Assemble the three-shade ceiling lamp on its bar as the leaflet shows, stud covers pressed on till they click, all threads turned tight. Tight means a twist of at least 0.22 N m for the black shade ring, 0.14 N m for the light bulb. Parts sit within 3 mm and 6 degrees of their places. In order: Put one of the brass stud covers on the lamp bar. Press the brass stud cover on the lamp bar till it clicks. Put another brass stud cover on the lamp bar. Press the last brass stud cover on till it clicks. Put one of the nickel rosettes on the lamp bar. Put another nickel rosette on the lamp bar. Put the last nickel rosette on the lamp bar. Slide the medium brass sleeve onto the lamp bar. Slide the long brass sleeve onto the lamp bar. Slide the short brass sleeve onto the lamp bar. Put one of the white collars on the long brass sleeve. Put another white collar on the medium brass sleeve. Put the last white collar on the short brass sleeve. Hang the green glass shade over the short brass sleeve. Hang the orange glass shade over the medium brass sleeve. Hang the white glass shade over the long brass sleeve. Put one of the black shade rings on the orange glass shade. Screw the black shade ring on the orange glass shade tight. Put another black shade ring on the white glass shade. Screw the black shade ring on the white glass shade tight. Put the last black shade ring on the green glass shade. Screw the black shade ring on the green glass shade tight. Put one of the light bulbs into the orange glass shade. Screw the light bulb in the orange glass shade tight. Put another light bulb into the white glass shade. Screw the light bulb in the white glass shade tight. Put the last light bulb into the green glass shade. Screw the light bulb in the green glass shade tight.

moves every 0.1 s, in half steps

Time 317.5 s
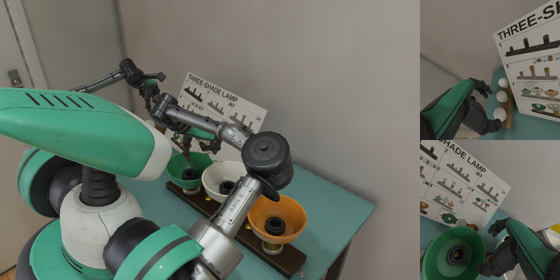C535 R492655459501600501589498546070t515505624i524590625m506589625r490540566l479539560e528606385 L443662546502600505479505402058t515488624i523414625m506416625r490460566l479461559e366631474

R594458444502456498500 L466578530494434501500t500503500i500502500
R598468441502454498500 L470568527494442501500r500500501l500500501
R598476441502452498500 L477550520496458501500
R600480441502450498500 L484532513498472500500
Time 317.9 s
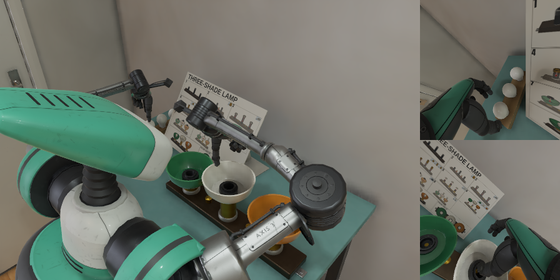C535 R513648446503600504565495575070t515505624i523590625m506589625r490540566l479539560e547608361 L436676552500600501521501402060t515491624i523416625m506416625r490460566l479461560e371632477

R601482439502450498500 L491516506500486500500
R601482437502452498500
R601484439504452499500
R601484439504450499500
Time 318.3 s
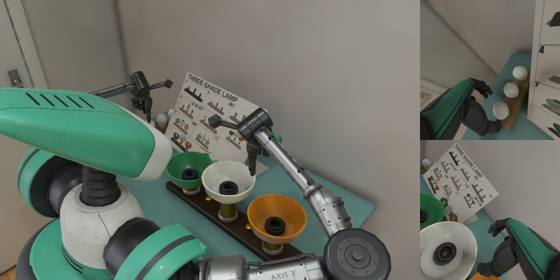C535 R533644434502600507536493593070t515505624i523590625m506589625r490540566l479539560e555618334 L435678552500600501525501403060t515491624i523416625m506416625r490460566l478461560e372632477

R603484438504450499500
R601482439504450499500
R602484441504450499500 L500500500
R602484441504450499500
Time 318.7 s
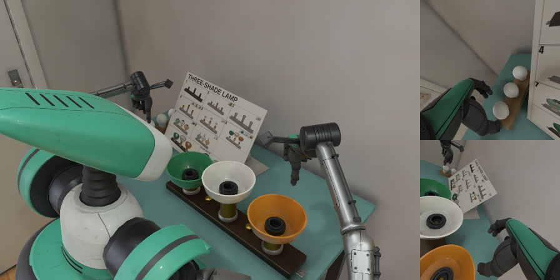C535 R554641421499599510502490599070t515505624i523590625m506589625r490540566l479539560e554626315 L435678552500600501525501403060t515491624i523416625m506416625r490460566l478461560e372632477

R604484440504450499500e493508471
R602482441504450499500e499506494
R602482441504450499500e504502513
R600486441502450502500e510498535
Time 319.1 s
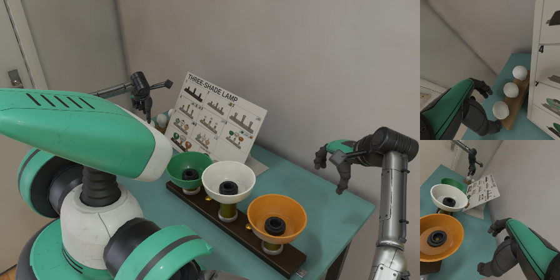C535 R575638409495599513468486594070t515505624i523590625m506589625r490540566l479539560e554628313 L435678552500600501525501403060t515491624i523416625m506416625r490460566l478461560e372633477

R591486448502456502500
R576490457500462500500
R554492469500472500500
R533494478500480500500e503482532
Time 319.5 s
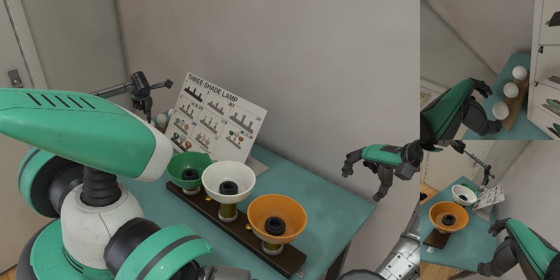C535 R589636400491599513447484583070t515505624i523590625m506589625r490540566l479539560e556626322 L435678552500600501525501403060t515491624i523416625m506416625r490460566l478461560e372633477

R514498489498490498500e501488518
Re499496506
hold
hold
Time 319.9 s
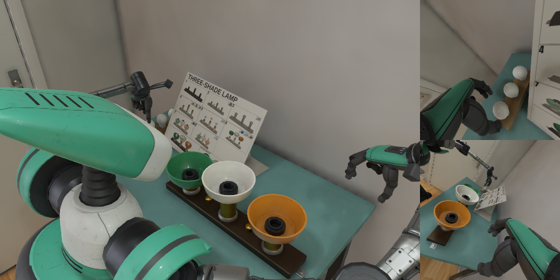C535 R590636399491599512445485582070t515505624i523590625m506589625r490540566l479539560e556625324 L435678552500600501525501403060t515491624i523416625m506416625r490460566l478461560e372632477

hold
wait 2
R500500502
hold
hold
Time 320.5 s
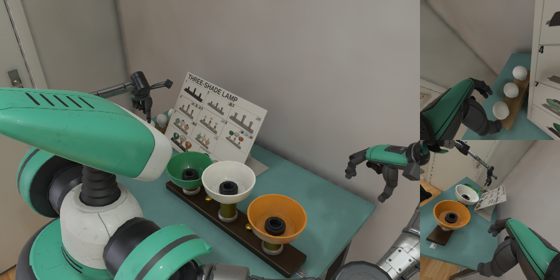C535 R590636400492599512444485582070t515505624i523590625m506589625r490540566l479539560e556625324 L435678552500600501525501403060t515491624i523416625m506416625r490460566l478461560e372632477

hold
R500498498 L500514498
L502528498498500500500
L502542498
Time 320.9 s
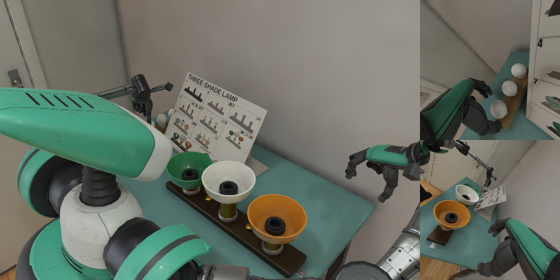C535 R590635399492599512445485582070t515505624i523590625m506589625r490540566l479539560e556625324 L436681552500600500525500403060t515491624i523416625m506416625r490460566l478461560e372633477

L502542500
L500538500
L500524500
L500512498
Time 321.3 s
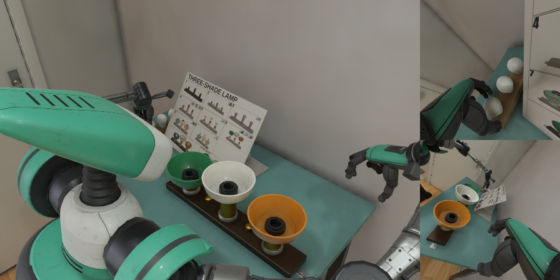C535 R590635400491599512445485582070t515505624i523590625m506589625r490540566l479539560e556625324 L436688552500600500525500403060t515491624i523416625m506416625r490460566l478461560e372634477

hold
L500500500
hold
Lt500497500i500503500m500503500
Lt500495500i500505500m500505500
Lt500495500m500505500
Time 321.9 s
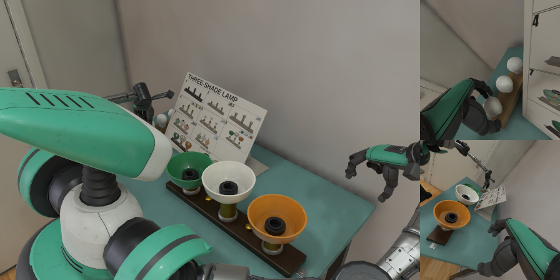C535 R590635400491599512445485582070t515505624i523590625m506589625r490540566l479539560e556625324 L436689552500600500525500403055t515488624i523418625m506418625r490460566l478461560e372634477

Lt500496500i501505500m500505500
Lt500496500i501505500m500505500
Lt500496500i500505500m500505500
Lt500496500i500505500m500505500
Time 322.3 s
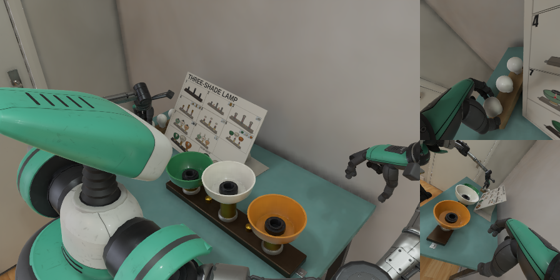C535 R590635400491599512445485582070t515505624i523590625m506589625r490540566l479539560e556625324 L436688552500600500525500403044t515483624i524425625m506425625r490460566l478461560e372634477

Lt500496500i500505500m500505500
Lt500501500i500505500m500505500
Lt500498500i500501500m500501500
Lt500493499i499501500m500502499r500500499l500500499
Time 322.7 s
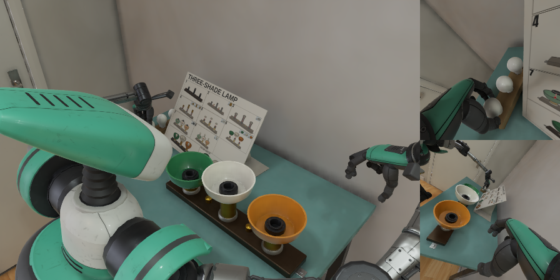C535 R590635400491599512445485582070t515505624i523590625m506589625r490540566l479539560e556625324 L436688552500600500525500403040t515484625i524428626m506429626r490460566l478461560e372634477

Lt501487498i499502499m500503498r500500497l501500497
Lt501487498i499505499m500505498
L500492500t501487498i500507499m500507498r500500497l501499497
L500484500r500500497l501500498
